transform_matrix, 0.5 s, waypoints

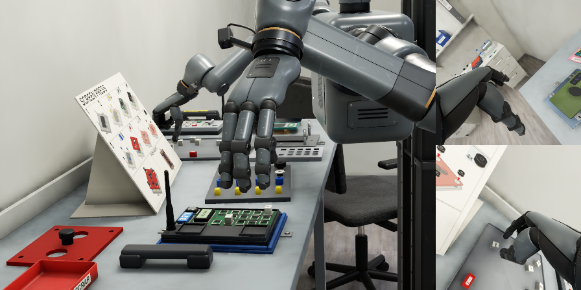R 508 -478 59, 3 -1 -100, 98 -21 3, 12, tips 17 27 123, 25 66 125, 6 44 75, -13 40 67. L 283 597 248, -1 2 -100, -39 -92 -1, 96, tips 17 13 122, 29 -106 123, 6 -107 125, -18 -107 121. Base. Camera 297 1381 460, 4 -97 -23, -100 -2 -6
right matrix: 0.213 0.977 0.026 0.508 0.977 -0.213 -0.012 -0.478 -0.006 0.028 -1.000 0.059; gripper: 0.012; thumb: 0.017 0.027 0.123; index: 0.025 0.066 0.125; middle: 0.006 0.044 0.075; ring: -0.013 0.040 0.067
left matrix: 0.919 -0.393 -0.015 0.283 -0.393 -0.919 0.022 0.597 -0.022 -0.014 -1.000 0.248; gripper: 0.096; thumb: 0.017 0.013 0.122; index: 0.029 -0.106 0.123; middle: 0.006 -0.107 0.125; ring: -0.018 -0.107 0.121
base: 0.000 0.000 0.000

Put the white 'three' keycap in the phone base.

right matrix: 0.205 0.978 0.031 0.512 0.979 -0.205 -0.006 -0.468 0.001 0.031 -1.000 0.030; index: 0.025 0.065 0.125
left matrix: 0.919 -0.393 -0.015 0.283 -0.393 -0.919 0.022 0.597 -0.023 -0.015 -1.000 0.248
